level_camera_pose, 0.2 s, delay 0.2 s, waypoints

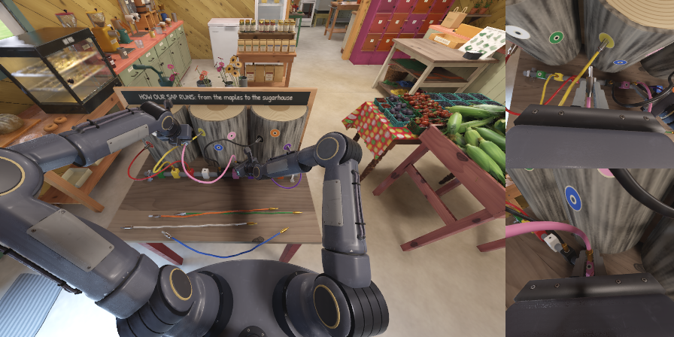R -84 654 581, -57 50 65, 75 0 66, 12. L -282 467 540, -2 85 52, 100 0 3, 13. Base. Head 0 50. Camera 773, 0 77 64, 100 0 0
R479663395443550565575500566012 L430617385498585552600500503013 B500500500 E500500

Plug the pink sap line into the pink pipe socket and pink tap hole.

R478669394443551564575500567000 L430617385497585552600500505000 B499501500
